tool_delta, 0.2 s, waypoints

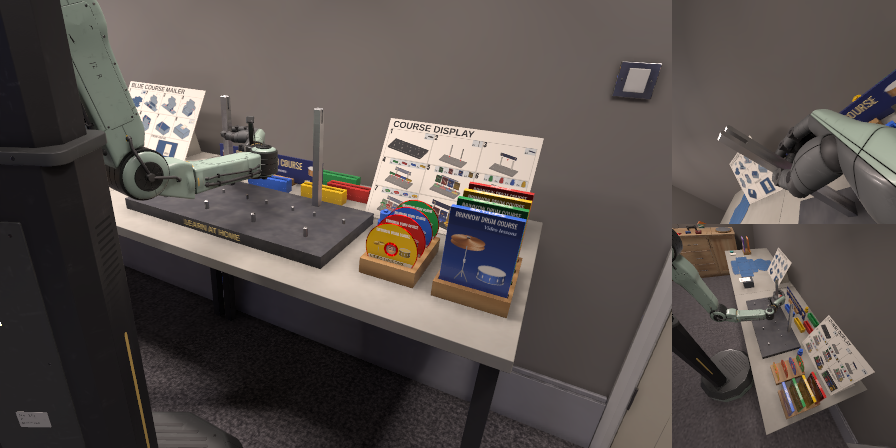R -312 296 1286, -87 -2 49, 49 6 87, 14, tips 19 42 148, 30 74 150, 8 76 148, -14 51 67. Base. Camera 485, 2 41 91, 100 -4 0

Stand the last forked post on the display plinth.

R498500500500500500486t502516495i499489497m500493498r500500500 B500500500
